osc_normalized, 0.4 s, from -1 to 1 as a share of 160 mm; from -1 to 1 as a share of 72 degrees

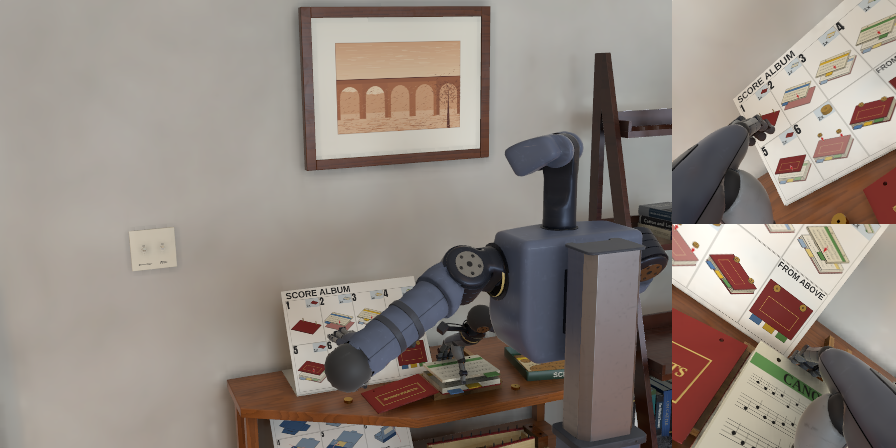R 444 73 57, 5 7 -100, 100 3 5, 96, tips 16 -26 115, 22 114 119, 4 113 122, -12 114 118, -28 108 100. L 428 367 131, 52 6 -85, -84 -10 -53, 96, tips 15 32 111, 22 -125 111, 4 -126 113, -13 -126 109, -30 -122 88. Base. Camera -1315 901 886, 94 -27 -20, -28 -96 -3

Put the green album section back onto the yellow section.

[0.001, 0.001, -0.017, 0.000, 0.000, 0.000, -1.00, 0.000, 0.000, 0.000, 0.000, 0.000, 0.000, 0.000, 0.000, 0.000, 0.000, 0.000, 0.000, 0.000, 0.000, 0.000, 0.000, 0.000, 0.000, 0.000, 0.000, 0.000, -1.00, 0.000, 0.000, 0.000, 0.000, 0.000, 0.000, 0.000, 0.000, 0.000, 0.000, 0.000, 0.000, 0.000, 0.000, 0.000, 0.000, 0.000, 0.000]
